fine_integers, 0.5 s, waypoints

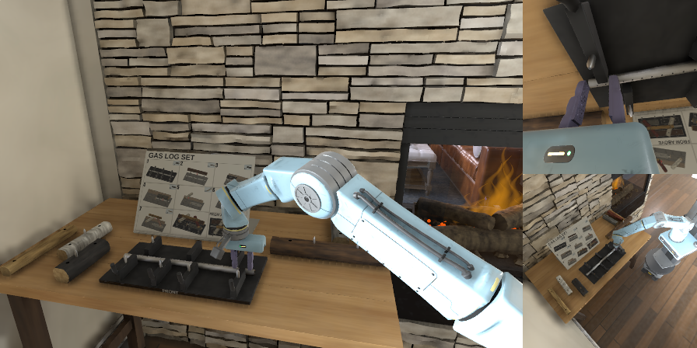R 707 -130 64, 0 0 -100, 94 34 0, 32. Base. Camera 189 520 615, 52 -78 -33, -84 -55 -2
70717,-12957,6356,-18005,-25722,-53,3151,0,0,0

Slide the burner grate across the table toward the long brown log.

70704,-12943,3004,-18007,-25712,-45,3151,-2,0,1
